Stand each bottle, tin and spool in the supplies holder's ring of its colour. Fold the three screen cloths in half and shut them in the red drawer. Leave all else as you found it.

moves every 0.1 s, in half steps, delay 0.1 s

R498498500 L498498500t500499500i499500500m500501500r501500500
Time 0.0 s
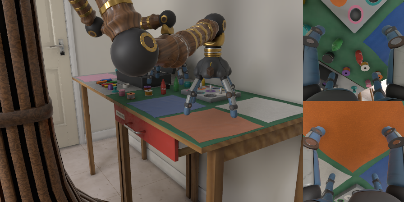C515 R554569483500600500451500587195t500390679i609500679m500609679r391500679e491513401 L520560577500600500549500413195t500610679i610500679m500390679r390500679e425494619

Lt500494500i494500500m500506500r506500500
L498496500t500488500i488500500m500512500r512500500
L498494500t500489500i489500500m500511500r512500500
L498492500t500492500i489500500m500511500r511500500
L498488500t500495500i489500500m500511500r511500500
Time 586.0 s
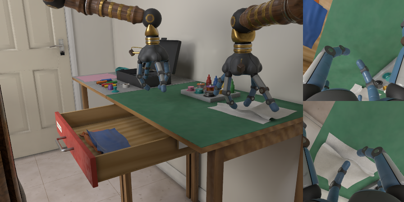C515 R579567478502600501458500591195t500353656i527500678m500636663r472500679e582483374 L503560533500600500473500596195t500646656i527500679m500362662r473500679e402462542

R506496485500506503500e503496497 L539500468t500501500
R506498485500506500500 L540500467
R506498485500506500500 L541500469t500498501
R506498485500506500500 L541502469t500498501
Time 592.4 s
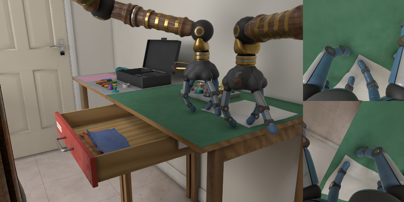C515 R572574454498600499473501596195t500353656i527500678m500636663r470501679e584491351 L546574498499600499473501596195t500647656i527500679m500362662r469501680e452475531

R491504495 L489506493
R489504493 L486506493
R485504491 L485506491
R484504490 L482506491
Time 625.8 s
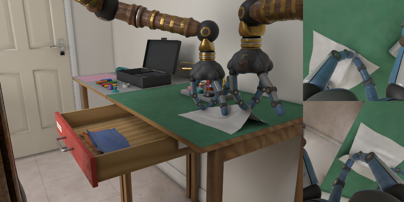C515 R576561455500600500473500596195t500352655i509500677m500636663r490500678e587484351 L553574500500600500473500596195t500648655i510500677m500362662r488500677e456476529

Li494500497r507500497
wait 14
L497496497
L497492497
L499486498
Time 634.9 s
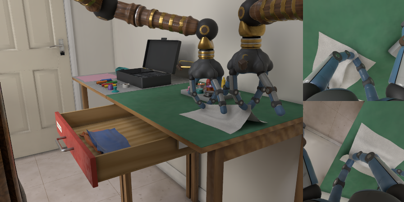C515 R576561455500600500473500596195t500352655i509500677m500636663r490500678e587484351 L552573500500600500473500596195t500648655i509500678m500362662r490500677e455476529

R496494498 L497474500e505482503
R499492498 L497470503
R499490498 L496468501
R497490497 L496468498
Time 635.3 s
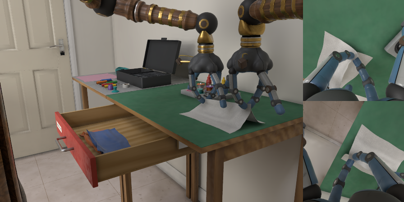C515 R576560455500600500473500596195t500352655i509500677m500636663r490500678e587484351 L551567500500600500473500596195t500648655i509500678m500362662r490500677e454472531

R497488497 L496468498
R497484497 L497468500
R496480498 L496466498
R496478498 L495468497
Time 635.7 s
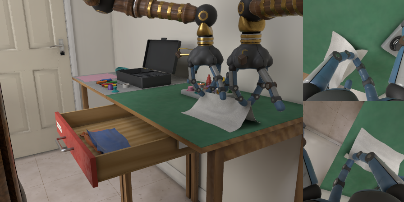C515 R576557454500600500473500596195t500352655i509500677m500636663r490500678e588483350 L551560500500600500473500596195t500648655i509500678m500362662r490500677e453469532

R496476498e505484503 L496468498
R495474497 L496468498
R495472497 L495468497e503480503
R495472497 L493468495
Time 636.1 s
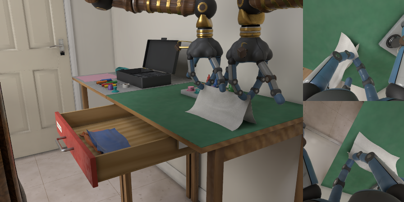C515 R575552454500600500473500596195t500352655i509500677m500636663r490500678e589480350 L550553500500600500473500596195t500648655i509500678m500362662r490500677e452466533

R496472495 L495468497
R493472495 L493468495
R493470495 L492468496
R495470497 L493470495
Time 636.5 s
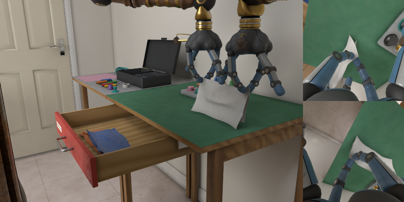C515 R574547453500600500473500596195t500352655i509500677m500636663r490500678e590478350 L549547500500600500473500596195t500648655i509500678m500362662r490500677e451461534

R495474497 L493474495
R495478497 L493478495
R495480497 L495480497
R495484497 L496486498
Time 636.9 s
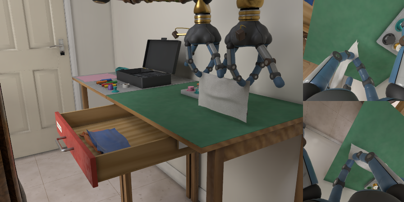C515 R573541453500600500473500596195t500352655i509500677m500636663r490500678e590475350 L548541499500600500473500596195t500648655i509500678m500362662r490500677e450459535

R496490498 L496492498
L499494498
L499496498e509492498
Le504496499
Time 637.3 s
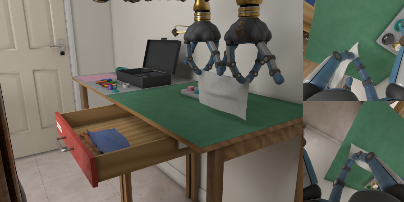C515 R573539453500600500473500596195t500352655i509500677m500636663r490500678e591475350 L547539499500600499473501596195t500648655i509500678m500362662r490500677e450458535

R497498497
hold
hold
hold
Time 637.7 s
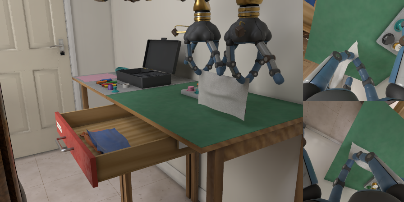C515 R573539453500600500473500596195t500352655i509500677m500636663r490500678e591475350 L547539499500600499473500596195t500648655i509500678m500362662r490500677e450457535

hold
hold
hold
hold
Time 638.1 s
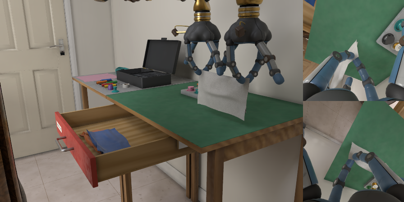C515 R573539453500600500473500596195t500352655i509500677m500636663r490500678e591475350 L547539499500600499473500596195t500648655i509500678m500362662r490500677e450457535

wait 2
Lt500491508
Lt500482514
Lt500481514
Lt500482512
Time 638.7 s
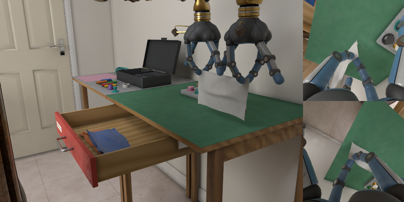C515 R573539453500600500473500596195t500352655i509500677m500636663r490500678e591475350 L547539499500600499473500596195t500639663i509500678m500362662r490500677e450457535

Lt500485509
hold
hold
hold
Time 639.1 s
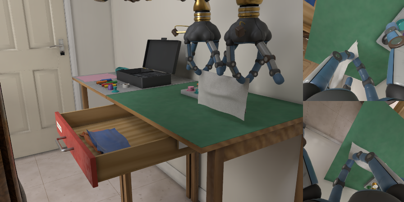C515 R573539453500600500473500596195t500352655i509500677m500636663r490500678e591475350 L547539499500600499473500596195t500619676i509500678m500362662r490500677e450457535

hold
Rt500513511
Rt500515513
Rt500515512
Rt500517511
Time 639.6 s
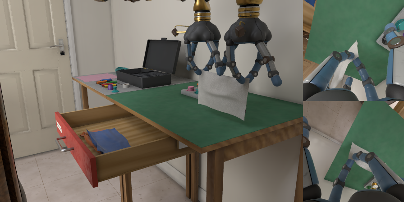C515 R573539453500600500473500596195t500359661i509500677m500636663r490500678e591475350 L547539499500600499473500596195t500617677i509500678m500362662r490500677e450457535

Rt500516510
hold
hold
hold
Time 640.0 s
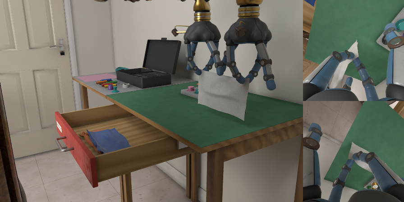C515 R573539453500600500473500596195t500381677i509500677m500636663r490500678e591475350 L547539499500600499473500596195t500617677i509500678m500362662r490500677e450457535

Rt500501500
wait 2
R497498500 L497498500
R494498499 L494498499
R490498500 L490498500
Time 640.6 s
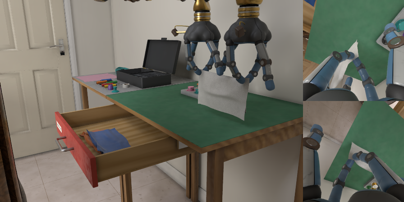C515 R573539453500600500473500596195t500384677i509500677m500636663r490500678e591475350 L547539499500600499473500596195t500617677i509500678m500362662r490500677e450457535

R485500504 L487498503
R482500507e498496517 L482498507
R478498508 L478500508
R474496509 L474500509
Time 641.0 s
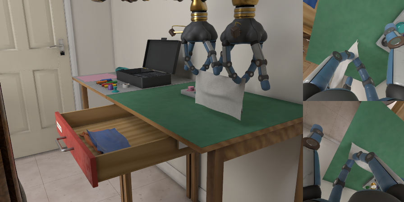C515 R570539454500600500473500596195t500384677i509500677m500636663r490500678e590474352 L544539500500600500473500596195t500617677i509500678m500362662r490500677e447457536

R472498510 L469498510
R468498511 L468498511
R463498512 L466498512
R462500513 L463498512e468496508
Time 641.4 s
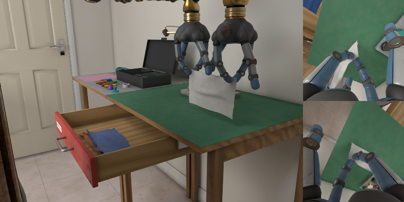C515 R563539457500600500473500596195t500384677i509500677m500636663r490500678e590475356 L538539503500600500473500596195t500617677i509500678m500362662r490500677e441458538

R460500515 L460498515e465496508
R457498514 L457498514e462496508
R456498513 L456498516
R455498514 L455498514
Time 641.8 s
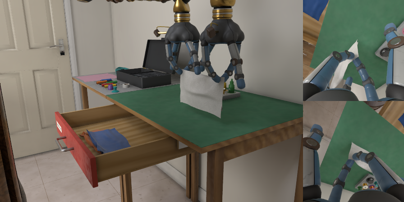C515 R554539461500600500473500596195t500384677i509500677m500636663r490500678e588476362 L529539507500600500473501596195t500617677i509500678m500362662r490500677e432456541

R456498516 L455498514
R455498514e490500532 L455498514
R456500513e490498532 L455498514
R456498513 L456498513
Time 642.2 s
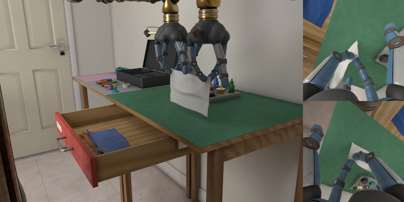C515 R546539465500600500473500596195t500384677i509500677m500636663r490500678e586476369 L520539511500600500473501596195t500617677i509500678m500362662r490500677e421456542

R455498514 L456498513
R455498514 L455498514
R455500514 L453500513e456494500
R453500513 L455500514e457494499
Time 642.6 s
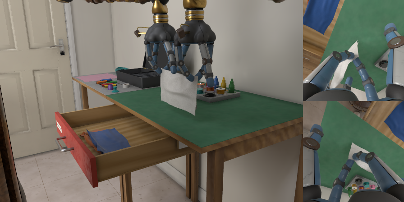C515 R536539468500600500473500596195t500384677i509500677m500636663r490500678e583477376 L511539514500600499473501596195t500617677i509500678m500362662r490500677e410456543

R453498513 L455498514e459496497
R455498514 L455498514e461496496
R455500514 L455498514
R453500515 L455498514
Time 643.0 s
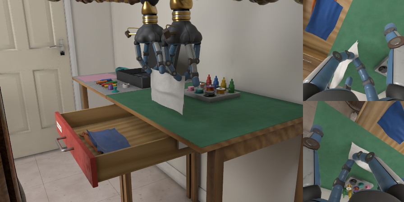C515 R524539473500600500473500596195t500384677i509500677m500636663r490500678e579478384 L499539519500600499473501596195t500617677i509500678m500362662r490500677e400454542

R453500513 L452500514
R453500513 L453500513
R453500513e478498533 L455500511
R454500510e480496532 L455500511
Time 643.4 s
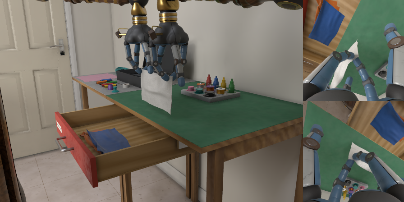C515 R515540476500600500473500596195t500384677i509500677m500636663r490500678e575479391 L490540522500600499473501596195t500617677i509500678m500362662r490500677e388454541

R455500508 L455498508
R457500507 L455498506
R457500504 L455500506
R454504501 L456506503e460498486
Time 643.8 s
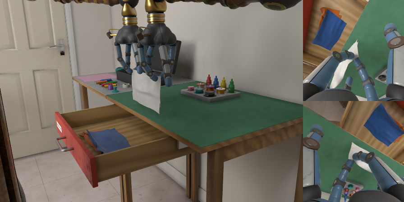C515 R504540479500600500473500596195t500384677i509500677m500636663r490500678e570479398 L479540525500600499473501596195t500617677i509500678m500362662r490500677e378453538

R454510501 L454510501e462498485
R453516500 L452516498e460500483
R453522497 L455522496
R461528493 L462526495
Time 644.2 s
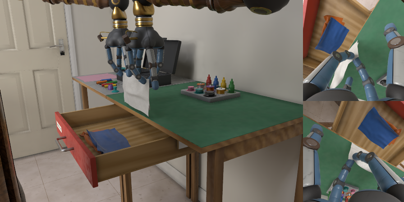C515 R494543480500600500473500596195t500384677i509500677m500636663r490500678e565480403 L469543526500600499473501596195t500617677i509500678m500362662r490500677e368453534

R471530493 L471528496
R482530494 L481530495
R488530495 L488530495
R491532495e493512501 L492532494
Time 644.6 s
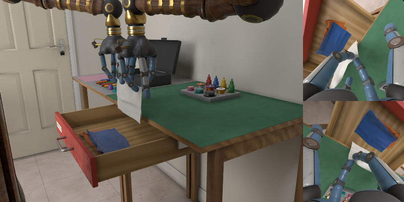C515 R488550480500600500473500596195t500384677i509500677m500636663r490500678e561485405 L463550526500600499473501596195t500617677i509500678m500362662r490500677e362456531

R492534494 L492532494
R493532495 L493532495
R495530497 L493530495
R496528495 L496528495
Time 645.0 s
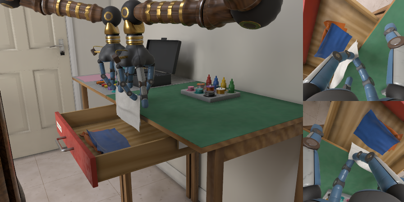C515 R487557479500600500473500596195t500384677i509500677m500636663r490500678e560488405 L462557525500600499473501596195t500617677i509500678m500362662r490500677e361460530

R498526494 L499524496
R500520497 L499520496
R500516497 L499516498
R499512496 L499510498
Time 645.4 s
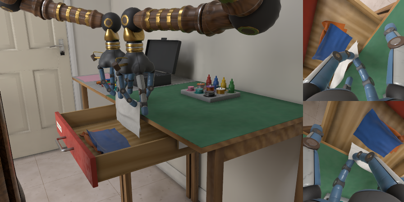C515 R486563479500600500473500596195t500384677i509500677m500636663r490500678e559491404 L461564525500600499473501596195t500617677i509500678m500362662r490500677e361464530

R499506496 L500504497
hold
hold
hold
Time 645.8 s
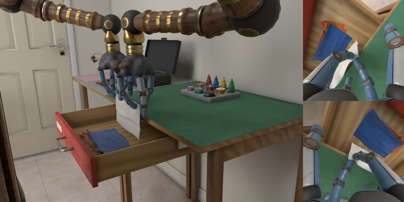C515 R486565479500600500473500596195t500384677i509500677m500636663r490500678e558492404 L461565525500600499473501596195t500617677i509500678m500362662r490500677e361465530

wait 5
R502500499 L502500496
R503502500 L503500497
R506504501 L506502501
R507506502 L507504502
R507508502 L506508501
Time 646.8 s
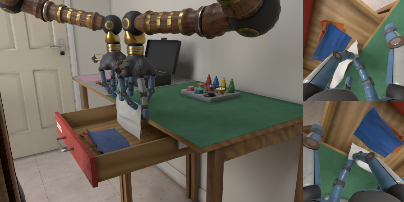C515 R487565479500600500473500596195t500384677i509500677m500636663r490500678e558492403 L462565525500600499473501596195t500617677i509500678m500362662r490500677e362466530

R507510502e500496503 L504510499
R503512500 L503512497
R497514497 L500514497
R494516492 L493516495
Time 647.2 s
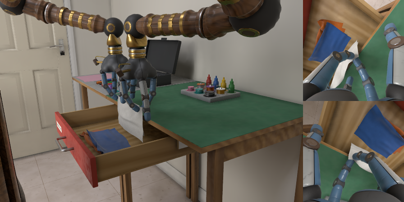C515 R488568480500600500473500596195t500384677i509500677m500636663r490500678e559492403 L463568526500600499473501596195t500617677i509500678m500362662r490500677e363467530

R490516490 L488518492
R485516489 L485516489
R483516488 L484514487
R483516488 L483514488
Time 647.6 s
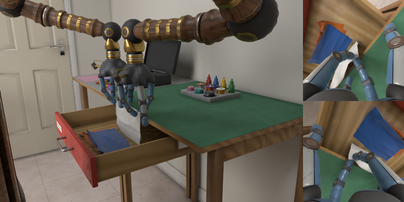C515 R486572479500600500473500596195t500384677i509500677m500636663r490500678e557495403 L461572525500600499473501596195t500617677i509500678m500362662r490500677e362469529

R484516487 L483516488
R484516487 L484516487
R483516488 L484516487
R483516488 L483516488
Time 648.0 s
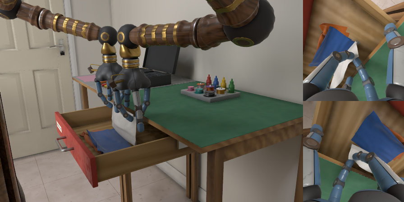C515 R482576477500600500473500596195t500384677i509500678m500636663r490500678e555498403 L457576522500600499473501596195t500617677i509500678m500362662r490500677e359471527

R484516487 L483514488
R484516487 L484514487
R484516490e491504505 L484516487
R484516490 L485516489
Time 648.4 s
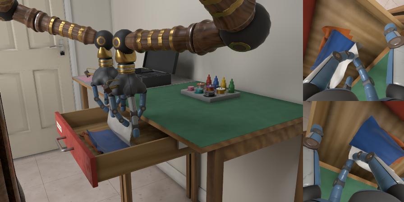C515 R478580475500600500473500596195t500384677i509500678m500636663r490500678e553500402 L453580520500600499473501596195t500617677i509500678m500362662r490500677e356473525

R485516489 L485516489
R484516487 L485516489
R484516487 L484516490
R484518487 L483516488
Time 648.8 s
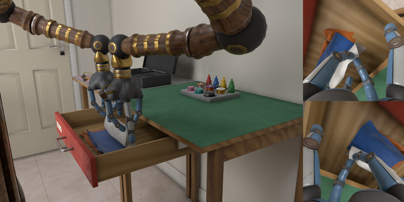C515 R475584473500600500473500596195t500384677i509500678m500636663r490500678e552502403 L450584519500600499473501596195t500617677i509500678m500362662r490500677e354475523

R484518490 L483516488
R484516490 L485516489
R485516489 L485516489
R485516489 L485516489
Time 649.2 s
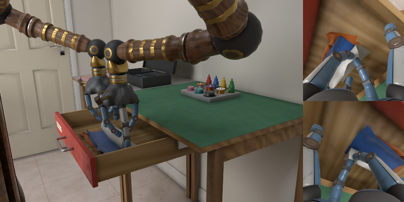C515 R472588471500600500473500596195t500384677i509500678m500636663r490500678e549505403 L447588517500600499473501596195t500617677i509500678m500362662r490500677e351476520

R485516489 L484516487
R485516489 L484516487
R485516489 L485514489
R485514489e491504505 L487512490
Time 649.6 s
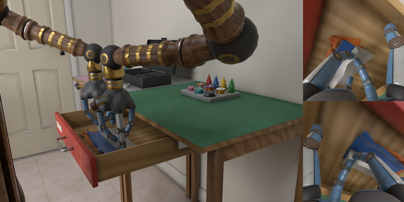C515 R468592469500600500473500596195t500384677i509500678m500636663r490500678e547507402 L443592515500600499473501596195t500617677i509500678m500362662r490500677e349478518

R487512490 L487512490
R488510492 L488510492
R487508490 L488508492
R491506492 L489506493
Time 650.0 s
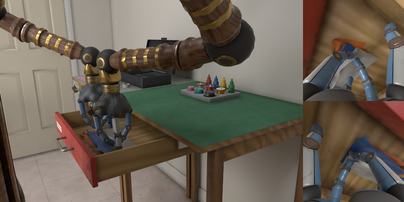C515 R465595468500600500473500596195t500384677i509500678m500636663r490500678e546509403 L440595513500600499473501596195t500617677i509500678m500362662r490500677e347479516

R492504494 L492504494
R496502495 L496502495
R497502497 L497500497
hold
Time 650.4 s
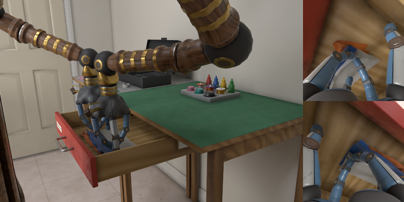C515 R464596467500600500473500596195t500384677i509500678m500636663r490500678e545510403 L439596512500600499473501596195t500617677i509500678m500362662r490500677e346479515

hold
R500498497 L500498497
hold
Li505500501
hold
Li505500501r506500497
Li505500500
